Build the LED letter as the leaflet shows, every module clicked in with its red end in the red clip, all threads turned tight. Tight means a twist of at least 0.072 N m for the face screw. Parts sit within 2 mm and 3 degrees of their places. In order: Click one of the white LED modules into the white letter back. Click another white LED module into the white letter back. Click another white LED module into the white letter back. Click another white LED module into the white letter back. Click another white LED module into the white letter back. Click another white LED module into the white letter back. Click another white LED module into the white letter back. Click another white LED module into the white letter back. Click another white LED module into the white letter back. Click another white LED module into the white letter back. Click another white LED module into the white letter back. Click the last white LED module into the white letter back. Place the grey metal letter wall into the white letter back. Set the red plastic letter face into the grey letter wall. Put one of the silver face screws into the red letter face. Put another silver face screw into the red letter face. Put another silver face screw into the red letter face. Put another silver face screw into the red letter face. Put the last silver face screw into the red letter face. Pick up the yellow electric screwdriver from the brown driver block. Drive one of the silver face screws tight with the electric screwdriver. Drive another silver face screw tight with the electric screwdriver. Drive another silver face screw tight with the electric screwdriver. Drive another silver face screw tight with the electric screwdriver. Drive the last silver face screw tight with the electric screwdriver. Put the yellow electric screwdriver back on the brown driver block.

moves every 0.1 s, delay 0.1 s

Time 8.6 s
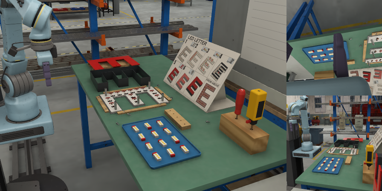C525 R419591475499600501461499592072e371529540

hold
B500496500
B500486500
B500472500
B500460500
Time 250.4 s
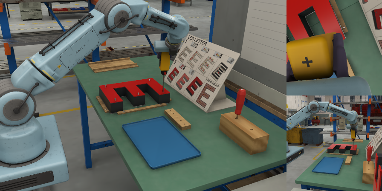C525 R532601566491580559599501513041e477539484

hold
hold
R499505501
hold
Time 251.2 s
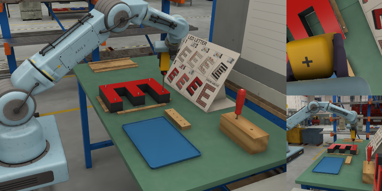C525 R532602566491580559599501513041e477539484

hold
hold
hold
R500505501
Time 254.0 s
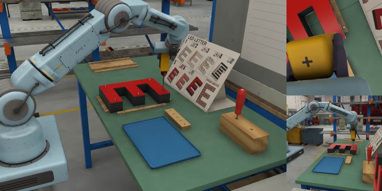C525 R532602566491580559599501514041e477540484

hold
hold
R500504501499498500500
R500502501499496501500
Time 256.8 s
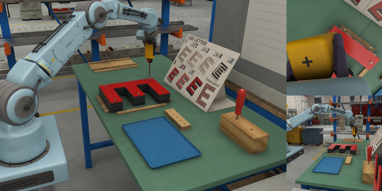C525 R518599601522581555593501463041e454544511

hold
R500500500
R500501500
R501501500
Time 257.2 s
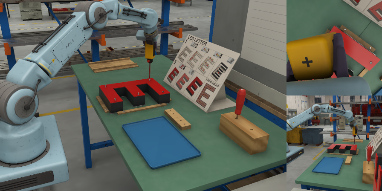C525 R518600601522581555593500462041e454545511

R500501500
R500501500
hold
R500500499
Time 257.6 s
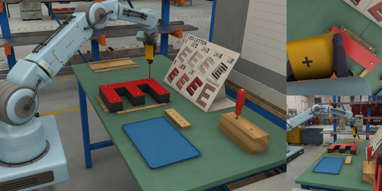C525 R518601601522581555593500462041e455545511

R500500499
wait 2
R500500500
R500501500
hold
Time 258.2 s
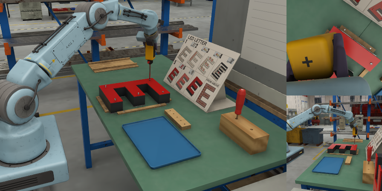C525 R518601601522581554593500462041e455545511

hold
R499501500
R499503500
hold
R500504501
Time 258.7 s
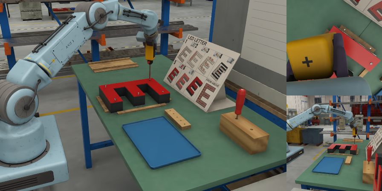C525 R518601601522581555593500462041e455545511

hold
hold
hold
hold
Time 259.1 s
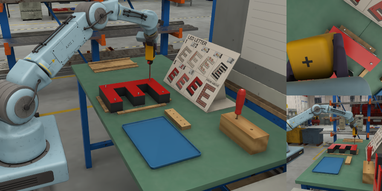C525 R518601601522581555593500463041e455545511

R500505500
R500506500
hold
hold
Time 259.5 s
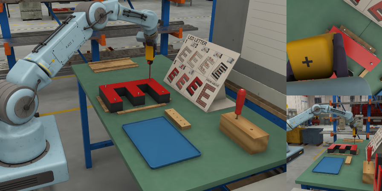C525 R518601600522581555593500463041e455545511

hold
R500506501
hold
hold
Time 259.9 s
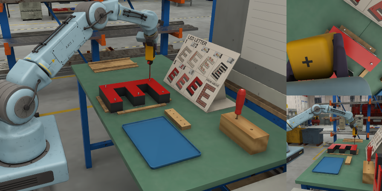C525 R518601600522581555593500463041e455545511

R500506501
hold
hold
R500506501
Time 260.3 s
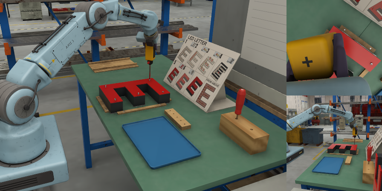C525 R518601600522581555593500463041e455545511

hold
hold
R500506501
hold
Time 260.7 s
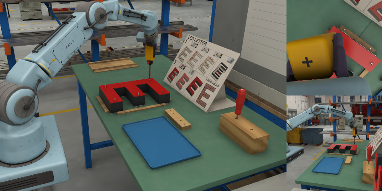C525 R518602600522581555593500463041e455545511

hold
R500506501
hold
hold
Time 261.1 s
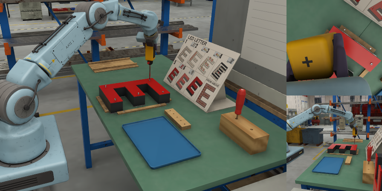C525 R518602600522581555593500463041e455545511

R500506501
hold
hold
R500506501
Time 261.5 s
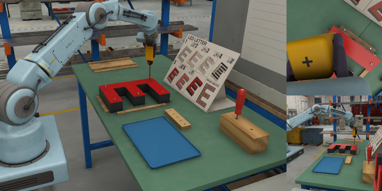C525 R518602600522581555593500463041e455545511

hold
hold
R500506501
hold
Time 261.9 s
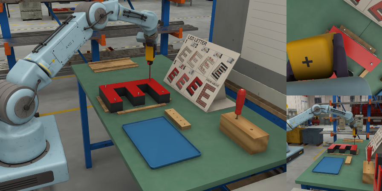C525 R518602600522581555593500463041e455545511

R500506501
hold
R500506501
hold
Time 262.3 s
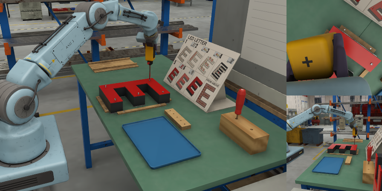C525 R518602600522581555593500463041e455545511

R500506501
hold
R500506501
hold
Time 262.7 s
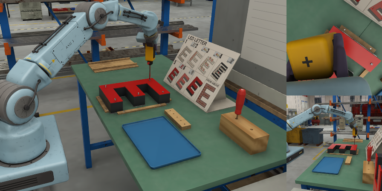C525 R518602600522581555593500463041e455545511

R500506501
hold
hold
hold
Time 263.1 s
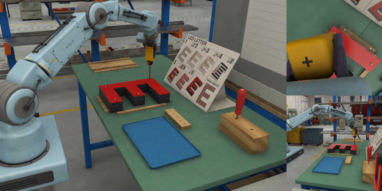C525 R518602601522581555593500463041e455545511

R500506501
R500507501
hold
hold
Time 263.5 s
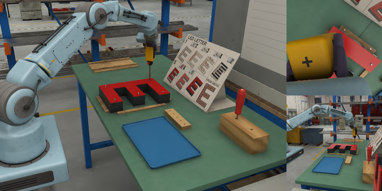C525 R518602601522581555593500463041e455545511

R500508501500501501500
hold
hold
hold
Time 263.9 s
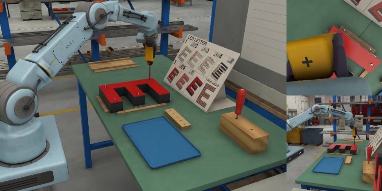C525 R518602601522580555593500464041e455545511

R501507500
R501505501500499502500
R501503502500496501500
R500502502500496501500
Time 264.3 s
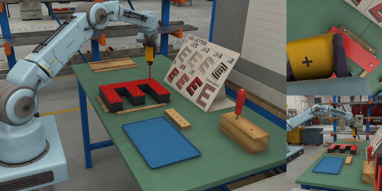C525 R518602601520581556594501466041e456546511

R499501501
R499499501500499500500
R500497501
R500496500
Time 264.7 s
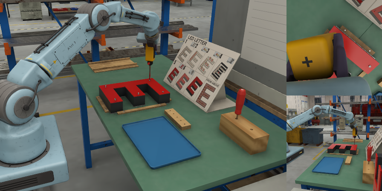C525 R518602601518581556595500469041e457547511

hold
hold
hold
hold
hold
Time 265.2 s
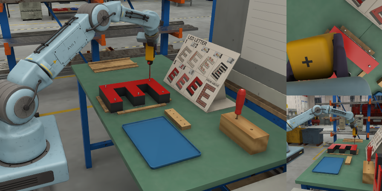C525 R518602601518581556595500469041e457546510

hold
R500498499
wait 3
R500497500
R498494499
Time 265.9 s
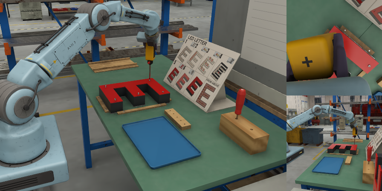C525 R518601601518581556595500469041e457546510

R492489497500499500500
R483486493500498500500
R469489488500497501500
R458495484500496501500
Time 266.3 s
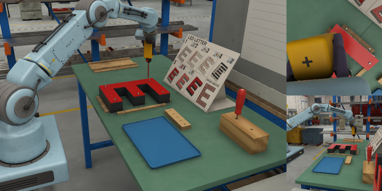C525 R511597598516581557596501471041e452537507

R454498482500496500500e480463479
R454499481500496500500e481466478
R455499481500495501500
R454500482500495501500
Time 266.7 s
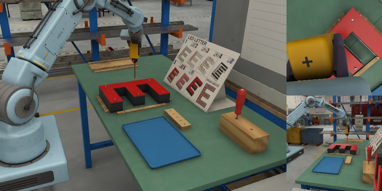C525 R494596591514580558597500477041e444522498

R453500482500496500500
R454499482499496500500
R455499482499495501500
R458501483500495501500
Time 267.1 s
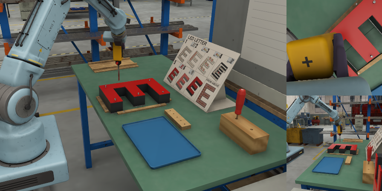C525 R473596584510581558599500483041e435513490

R470505488
R483508494500499500500
R494507498
hold
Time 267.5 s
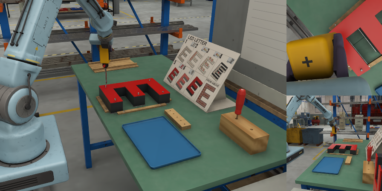C525 R462599579507581559599500487041e432510487

R500499499
hold
hold
R500501500
R499502500
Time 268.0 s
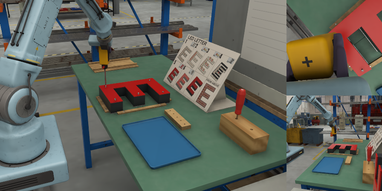C525 R462599579507581559599500487041e433510487

R499502500
R500501499
R500501499
R500501500
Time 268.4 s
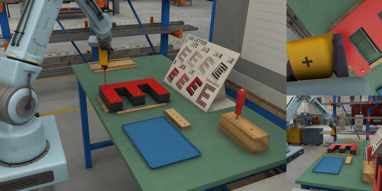C525 R462600579507581559599500487041e433511487

hold
R500501500
hold
hold
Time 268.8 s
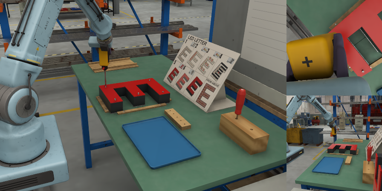C525 R462601579507581559599500487041e433511488

R499501499
R500502499
R500503500
R500504500
hold
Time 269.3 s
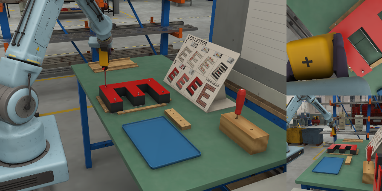C525 R462601579507580559599500487041e434511488

hold
hold
hold
R500505500
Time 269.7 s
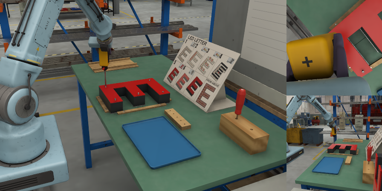C525 R462601579507580559599500487041e434511487

hold
hold
R499506501
hold
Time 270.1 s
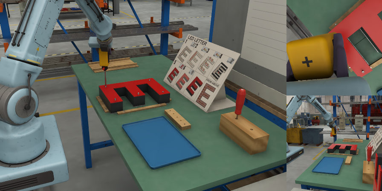C525 R462601579507580559599500487041e434511488

hold
hold
hold
hold
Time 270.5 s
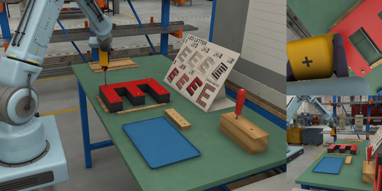C525 R462601579508580559599500487041e434511488

hold
hold
hold
hold
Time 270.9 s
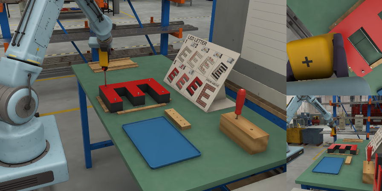C525 R462601579507580559599500487041e434511488

R500505500
hold
hold
hold
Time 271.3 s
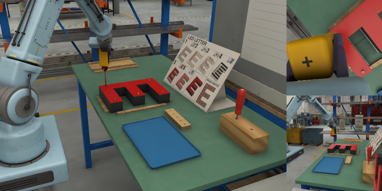C525 R462602579507580559599500487041e434511488

R500505501
hold
hold
R499505500
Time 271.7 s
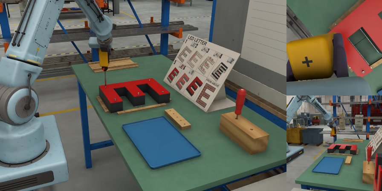C525 R462602579507580559599501487041e434511488

hold
hold
R500505501
hold
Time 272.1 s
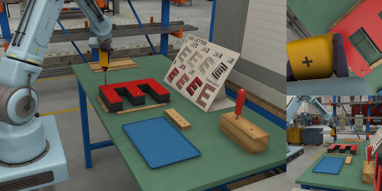C525 R462602579507580559599500487041e434511488

hold
hold
hold
R500505500
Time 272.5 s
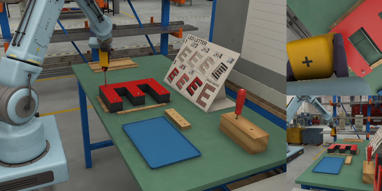C525 R462602579507580559599500487041e434511488

hold
R499505501
hold
hold
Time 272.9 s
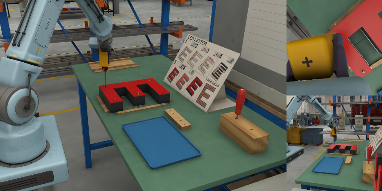C525 R462602579507580559599500487041e434511488

R500505500
R500506500499500501500
hold
hold
